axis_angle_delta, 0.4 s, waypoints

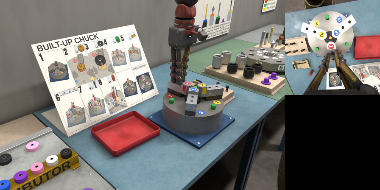R 518 242 152, 0 0 -100, -12 99 0, 18. Camera -93 780 507, 75 -47 -47, -53 -85 1

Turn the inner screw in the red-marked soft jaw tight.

position: 0.0 0.1 -0.2; rotation: -0.01 0.01 1.00 7.1; gripper: 0.0
